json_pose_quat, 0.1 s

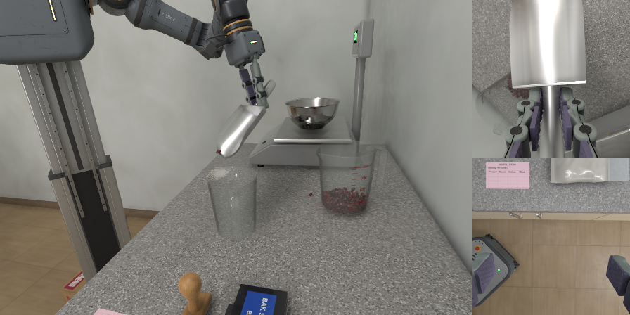R 633 -226 285, 23 27 -94, 70 -71 -4, 106. L 472 421 252, 23 10 -97, -97 -9 -24, 16. Camera 995 91 346, -84 42 -34, 47 88 -9
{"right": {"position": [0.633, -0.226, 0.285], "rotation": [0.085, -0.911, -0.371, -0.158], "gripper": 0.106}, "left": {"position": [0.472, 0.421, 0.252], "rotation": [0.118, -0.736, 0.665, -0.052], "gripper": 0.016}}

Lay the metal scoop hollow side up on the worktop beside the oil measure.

{"right": {"position": [0.634, -0.226, 0.285], "rotation": [0.085, -0.911, -0.370, -0.159]}, "left": {"position": [0.451, 0.364, 0.227], "rotation": [0.035, -0.736, 0.667, -0.113], "gripper": 0.001}}
